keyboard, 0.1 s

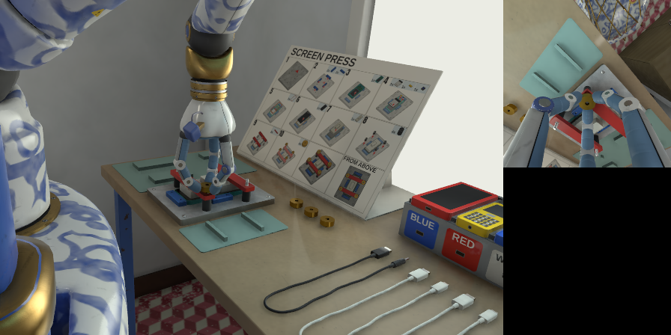R -58 299 713, 1 100 -2, -76 2 65, 19, tips 0 -17 146, 15 9 146, -15 10 146. Base. Camera 359, 2 35 94, 100 -6 0

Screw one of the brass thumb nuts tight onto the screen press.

> f1 e12 x15
